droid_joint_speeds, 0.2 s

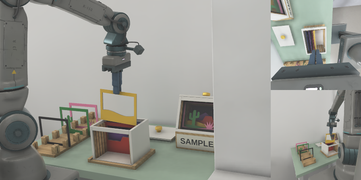R joints 38 1 12 116 4 65 63, 395 -145 1104, 0 7 -100, -100 0 0, 2. Torso joints 520. Base. Camera -742 -831 1420, 85 46 -23, 46 -88 -7

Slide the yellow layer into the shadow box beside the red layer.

[0.01, 0.03, -0.01, 0.02, -0.01, -0.05, -0.02, 1.00, 0.000, 0.000, 0.000, 0.00]
